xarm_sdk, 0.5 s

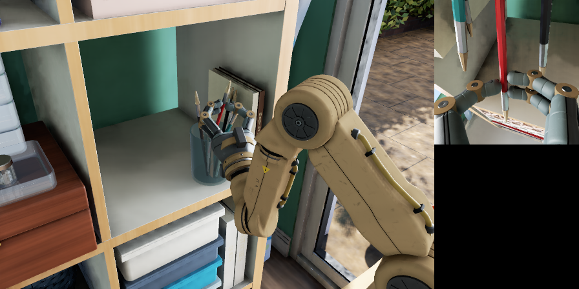R 61 -412 204, -29 -85 44, 95 -31 2, 5, tips 0 -12 107, 10 8 109, -10 7 110. Camera 440 102 514, -50 -69 -53, -82 57 3
arm.set_servo_cartesian([60.6, -412.1, 203.9, 2.5, 64.1, -106.0])
arm.set_gripper_position(40)
arm.move_thumb(0.0, -12.1, 107.5)
arm.move_index(9.7, 7.5, 109.0)
arm.move_middle(-9.7, 7.1, 109.7)

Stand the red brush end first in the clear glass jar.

arm.set_servo_cartesian([58.9, -420.6, 155.5, 1.9, 63.5, -106.5])
arm.set_gripper_position(0)
arm.move_thumb(0.0, -9.2, 105.5)
arm.move_index(9.7, 5.9, 108.2)
arm.move_middle(-9.7, 5.4, 109.0)
